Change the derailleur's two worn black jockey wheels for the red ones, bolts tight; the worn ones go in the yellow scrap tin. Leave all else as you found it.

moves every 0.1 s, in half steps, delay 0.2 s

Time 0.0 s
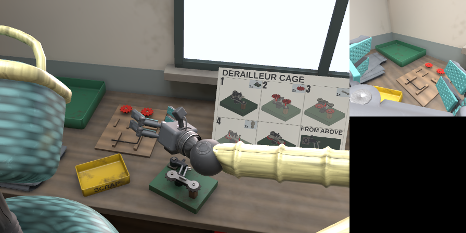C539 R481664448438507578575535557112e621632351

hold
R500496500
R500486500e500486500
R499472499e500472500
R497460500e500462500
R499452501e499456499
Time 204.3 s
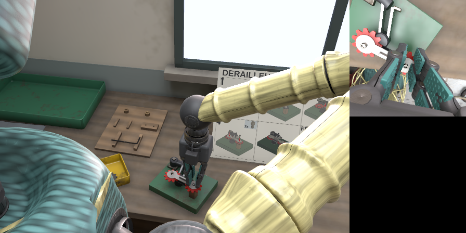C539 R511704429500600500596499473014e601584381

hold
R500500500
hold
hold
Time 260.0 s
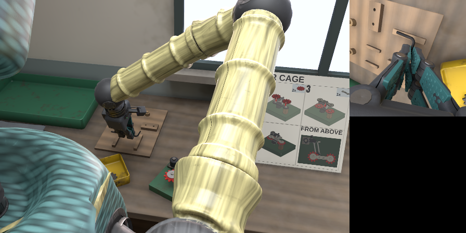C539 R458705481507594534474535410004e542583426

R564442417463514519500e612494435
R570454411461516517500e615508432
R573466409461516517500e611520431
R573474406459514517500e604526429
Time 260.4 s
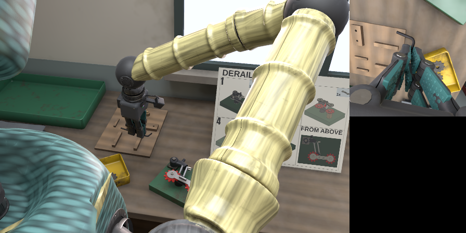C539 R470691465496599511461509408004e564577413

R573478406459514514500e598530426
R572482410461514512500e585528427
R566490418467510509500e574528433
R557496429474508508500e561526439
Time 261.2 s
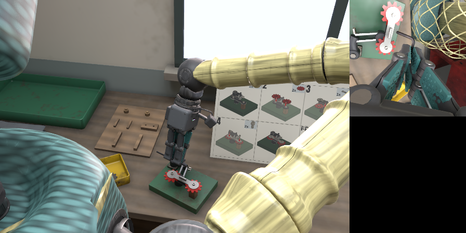C539 R498685430477592469449461423004e601587383

R503512494
hold
hold
hold
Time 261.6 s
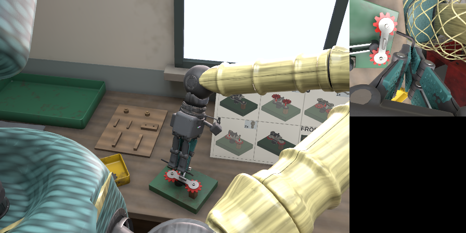C539 R500688427476591466448458425004e603590381

R486510508
R473524515
R464534520
R464538520500500500500
R477536514e481522532
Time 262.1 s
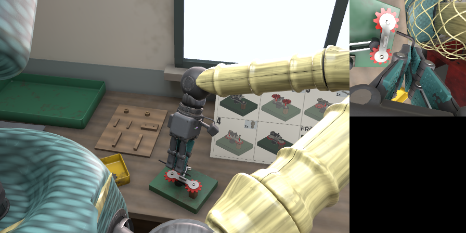C539 R499690428476591466448458425004e601590385

R488528508
R498516507
R505504509501500499500
R504496507509500495500
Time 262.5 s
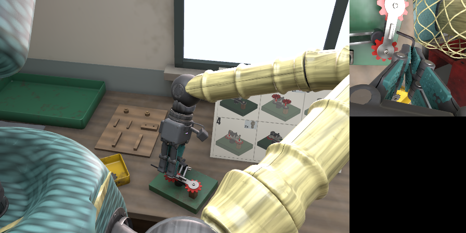C539 R492698431477591465448458426004e596594392

R503494506516500491500
R503494506520498486500
R504494504523498484500
R504494507525500482500e486462500
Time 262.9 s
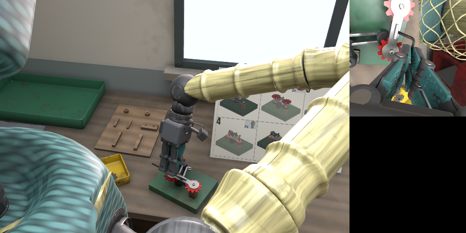C539 R493698433480593471447464423004e595591392

R506498506525500482500
R504498504523500484500
R501496504520500486500
R500498503512500492500
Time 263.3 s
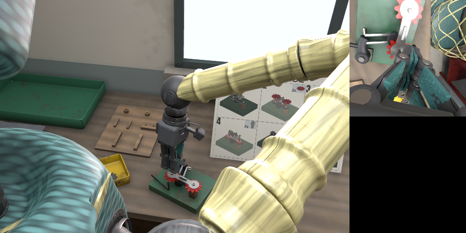C539 R494697435492599488444485419000e592583392

hold
hold
R500500500
hold
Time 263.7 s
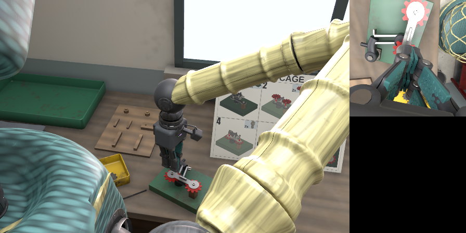C539 R494697435499600497443497418000e589578393

R497494500500504500540
R494484500500514500540
R486474497500526500540
R466468493500544497540e474472511
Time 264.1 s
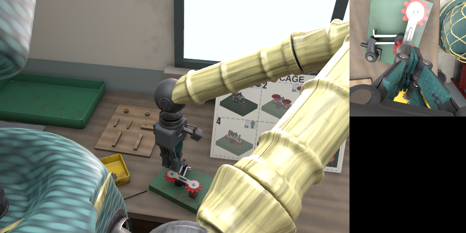C539 R495697435499600497443497418000e589578393

R451470492500558497500e461468520
R445480491500566497500e454470527
R445488491500570497500e451472530
R445494491499572499500e447474531
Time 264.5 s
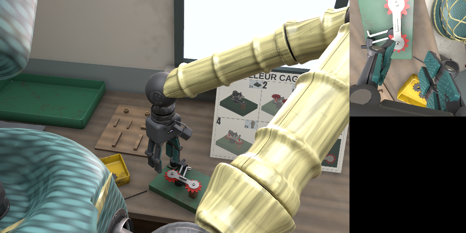C539 R488691434499600498419498441052e584572395

R445500491499572499500e444476531
R447506490501572499500e444480531
R451514492501574499500e444484531
R456524492501574499500e443490532
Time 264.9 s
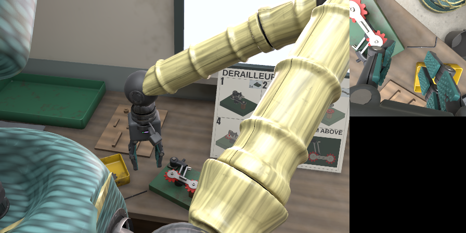C539 R476689432499600498400499492052e571566402

R461534493500572500500e443496532
R468544495500572500500e447504534
R476550495501570499500e451510533
R485554495501564499500e460518530
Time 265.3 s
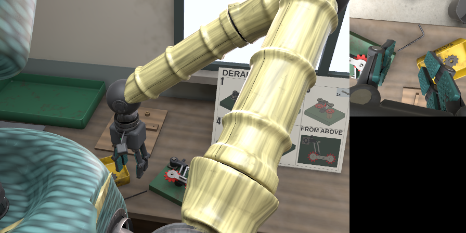C539 R466694431500600499411500546052e558563409

R490552498501556501500
R496546498501544501500
R499536499500530500500
R499528499
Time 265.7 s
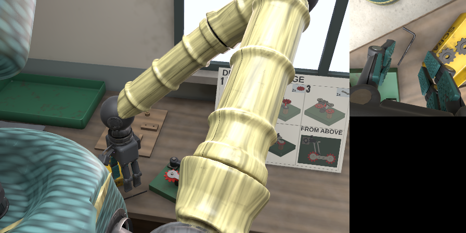C539 R462706430500600500444500583052e549567416

R497520500
Re501510504
hold
hold
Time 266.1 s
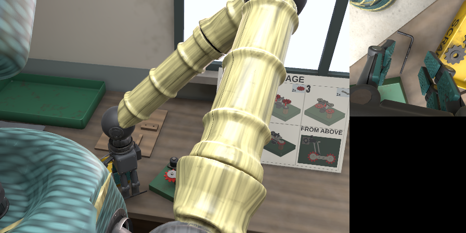C539 R461712430500600499455500589052e545570419

R503512503500502500461
R506526506
R507534504500502500500
R504536502500504500500e495526513
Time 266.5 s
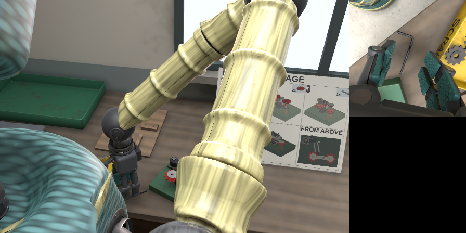C539 R461713430500600500455500589052e545571420

R500530500e495526513
R500522500e495518510
R500512500
hold
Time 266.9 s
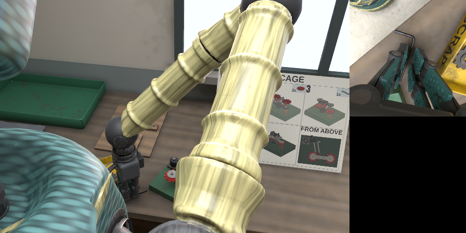C539 R463722431500600499458501591013e544577422

hold
hold
R500502500
R500504500
R500504500
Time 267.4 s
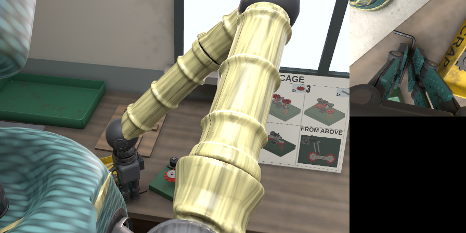C539 R463723431500600499458500591013e544578423

R500504500
R499504499
R500500500
hold
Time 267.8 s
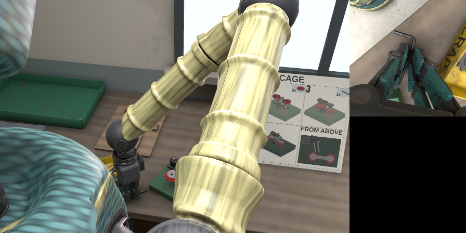C539 R463724431500600499458500591013e544578423

hold
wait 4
R499502499500500500487
hold
hold
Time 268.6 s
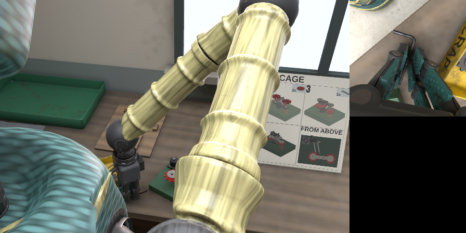C539 R463724431500600500458500591013e544578423

hold
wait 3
R500496500
R500494500
R500492500
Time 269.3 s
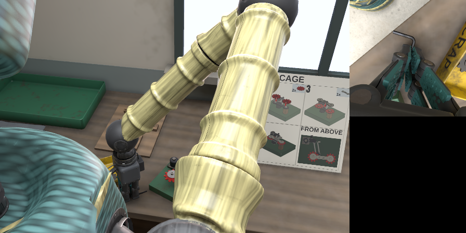C539 R463724431500600499458500591003e543578424

R500492500
R499490501
hold
hold
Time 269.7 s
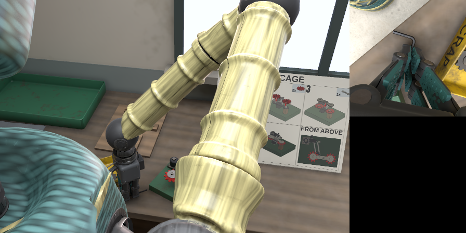C539 R463723431500600500458500591003e544577423

hold
R500486500
R500474500
R499470499
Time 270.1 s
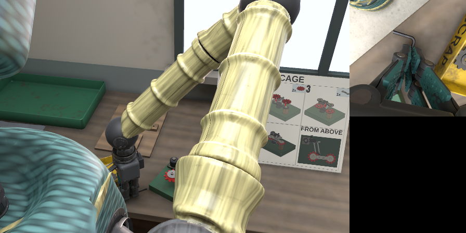C539 R463722431500600499458500591003e544576423

R499470499500496500500e510482488
R498466507500482500500e515482486
R498462518500468500500e515482486
R496464534500454500500e513490490
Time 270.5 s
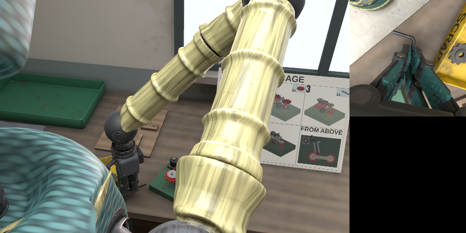C539 R463716431500600500456500590003e545572420

R493472548500440500500e513502496
R491480555500434500500e510514502
R491486555500432500500e510520505
R493492554500430500500e507522507
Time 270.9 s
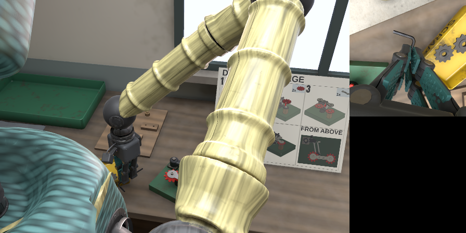C539 R462709436500600500433500574003e548570418

R493494551501432501500e507524507
R495498532501458501500e504516504
Re499502501
hold
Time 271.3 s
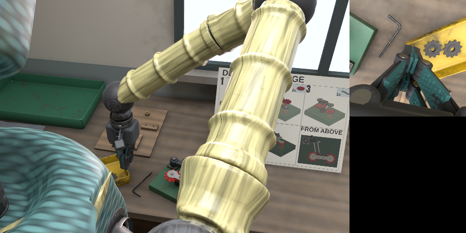C539 R460706450500600499403500525000e550575419

R499500499500500500513
R507502493500506500500
R519504485500518500500
R529506475500530500500e520492486
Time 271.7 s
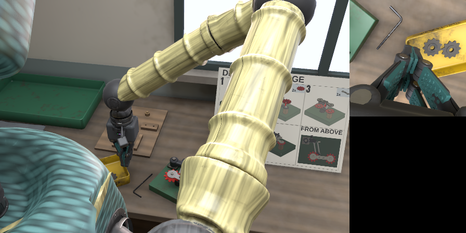C539 R460706451500600499402500519000e550575420

R533512471500540500500e520492486
R532520473501544499500e513494490
R527528477500544497500e506500497
R516530485499532499500
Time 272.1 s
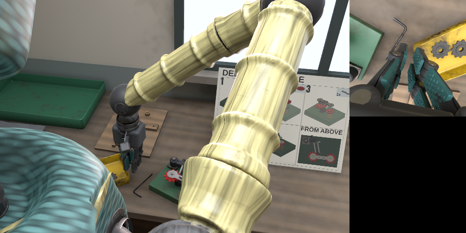C539 R466708446499600500408499539013e554574417

R507530493500518500500
R501530499500508500500
R500530500
R500528500e494520511
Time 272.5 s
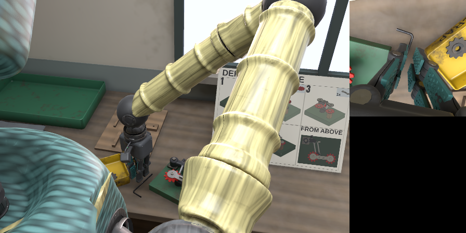C539 R470714443500600500420500560013e554575418

R500526500e498522510
R500524500
R499522499
R499512499
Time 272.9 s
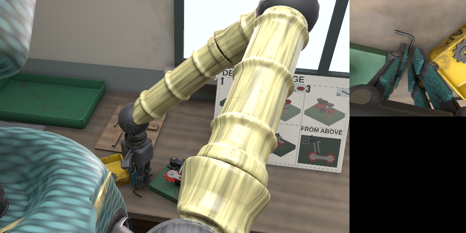C539 R470721443500600500421500561013e552579420

R500504500
hold
hold
R500502500
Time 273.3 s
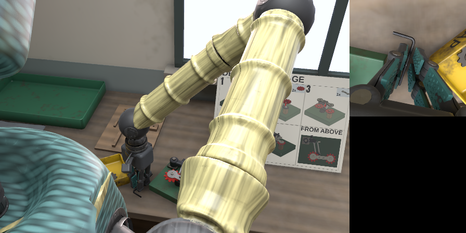C539 R470724443500600500421500561013e551581421

R499504499500500500493
hold
hold
hold
hold
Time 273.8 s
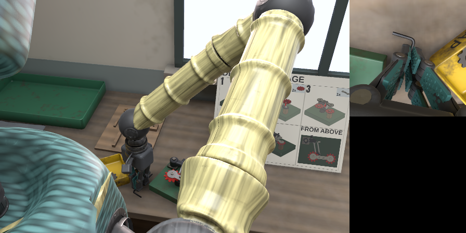C539 R470724443500600500421500561004e551581421

hold
R500488500
R500476500
R500468500e510482488
R499466501500496500500e513484488
R498464510500482500500e510484488
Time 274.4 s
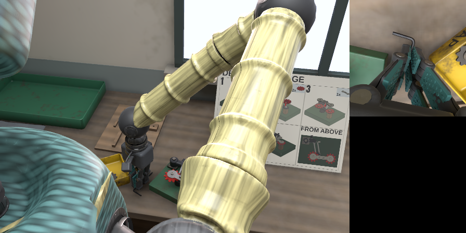C539 R470722443500600500421500561004e552579420

R498464521500466500500e509486489
R495468541500446500500e509498495
R494476561500430500500e508514503
R494488569500422500500e505526509
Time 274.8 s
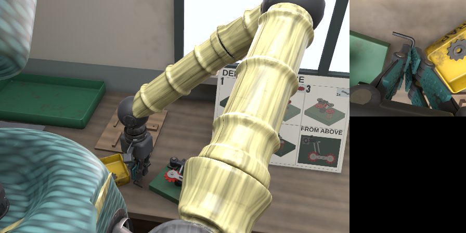C539 R470715444500600500415500553004e554576418

R492496571500416500500e501534513
R488500566500414500500e495536515
R484500565500414500500e491536517
R480502563501414501500e487536518
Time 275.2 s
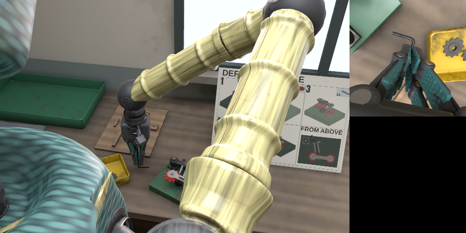C539 R469710457500600500400500502004e555581419

R474504563501414501500e481538521
R467502561501416501500e473538523
R463506557501422499500e467534523
R463512549503434500500e464534523
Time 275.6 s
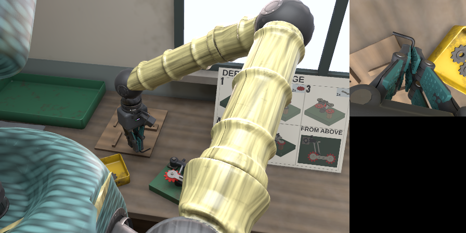C539 R465711472500600499420499440004e552589423

R469520540501446501500e470538520
R481524524501464501500
R491524511503480500500
R497514503
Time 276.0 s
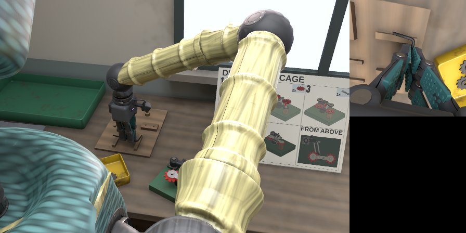C539 R458713484500600499463499407004e545598429

R499504499
hold
hold
R500502500
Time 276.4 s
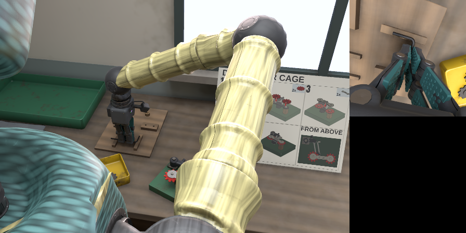C539 R456717486500600500476500403004e543600430

R500506500
R500508500
R500506500
R500504500
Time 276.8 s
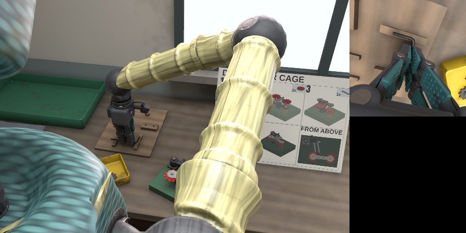C539 R456718486500600500476500403004e543600430

hold
hold
R500502500500500500507
hold
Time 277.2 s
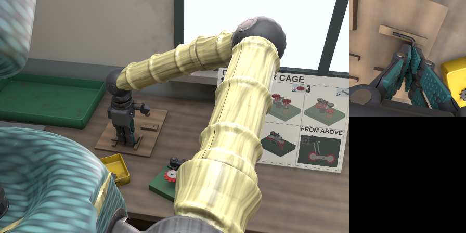C539 R456718486500600500476500403004e543601430

hold
hold
R499498499501500499500
R499500496516500496500e496482498
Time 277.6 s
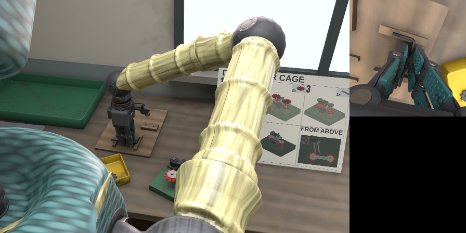C539 R456719486500600500476500403013e543601430

R499500496530500494500
R497500494537500492500e480454497
R497502494538500491500
R499506496537500490500
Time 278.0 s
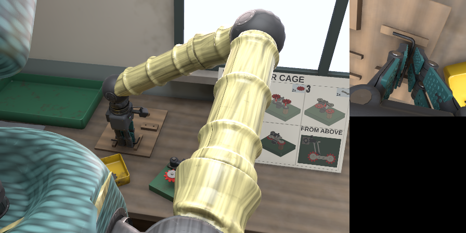C539 R456719486503599512476512404013e542597430

R500506497533500491500e472482505
R500504497520500495500
R500502500
hold
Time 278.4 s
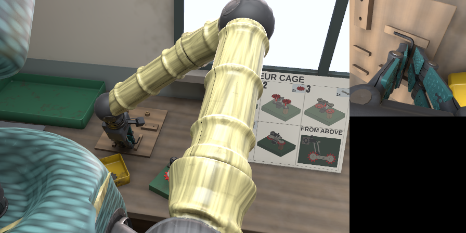C539 R456720485510591540478541412013e535590430

hold
R500500503500500500487
hold
R500500500
hold
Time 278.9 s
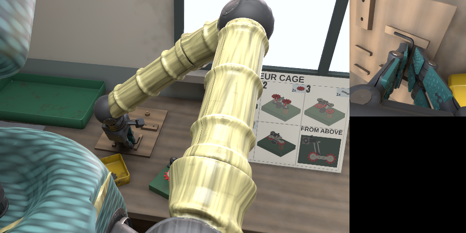C539 R456720485510591541478542412010e535590430

R499494499
R499482499
R500468497499500501500
R502458493494502503500
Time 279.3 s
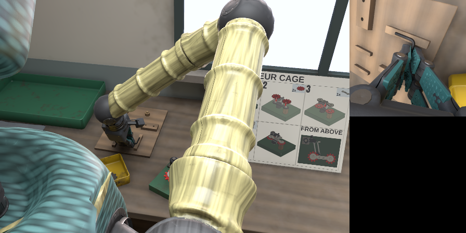C539 R456720485510591541478542412003e535589430

R508444482489504505500e533468480
R516428471483506511500e559460466
R532420453477510514500e579460455
R548422432471512516500e599468445
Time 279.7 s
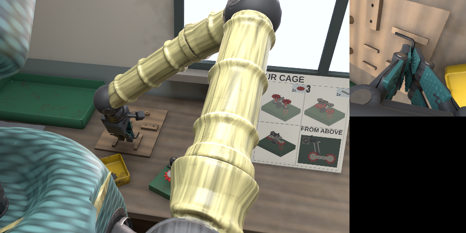C539 R456710483509592537476538411003e539583427

R560434418464514517500e613482437
R569448413461516517500e614500434
R572460410460516519500e614514431
R573470406459514517500e608522431
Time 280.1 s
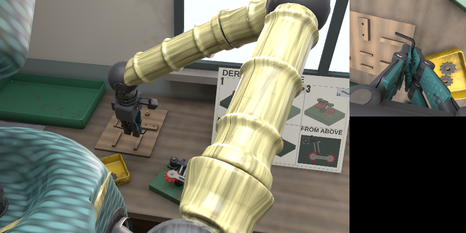C539 R466694469499598518465516408003e559576415

R573476406460514516500e601530429
R575480407460514513500e594532428
R570486411463512510500e582532430
R563492421470510509500e568528435
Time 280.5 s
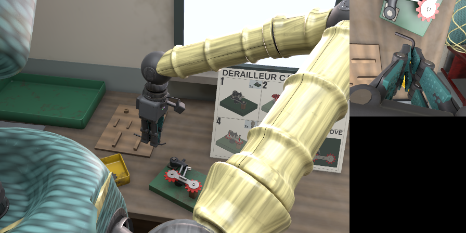C539 R480687452488599494455489411003e583579399

R553500433477508505500e554524446
R541508447482506504500
R528516463486502502500
R516520479492502500500
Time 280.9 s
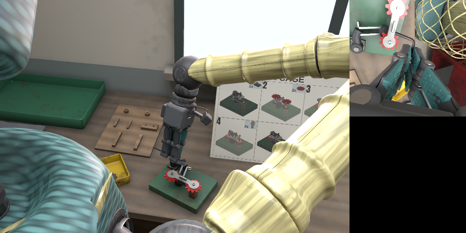C539 R495684433478594473450465421003e599585385

R507514490
R502506496497500500500
hold
R499500501500500500500
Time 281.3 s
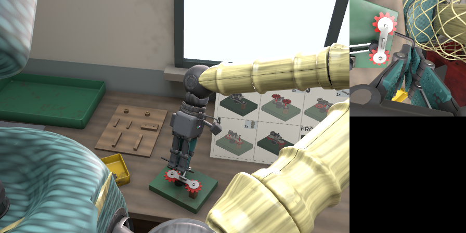C539 R500688426476591466448458425003e603588381

hold
R494504503
R486512505
R479520509
